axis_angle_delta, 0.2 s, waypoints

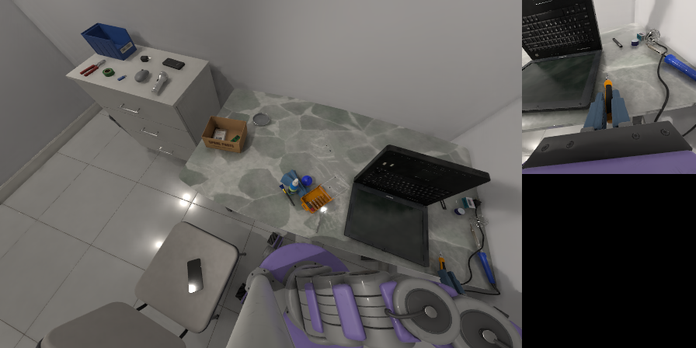R 367 -445 33, 89 27 -36, 29 -96 1, 15. Base. Camera 24 169 797, 38 25 -89, 54 -84 0

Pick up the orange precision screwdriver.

position: -0.1 0.0 -1.0; rotation: 0.23 0.97 -0.06 0.1; gripper: 0.0
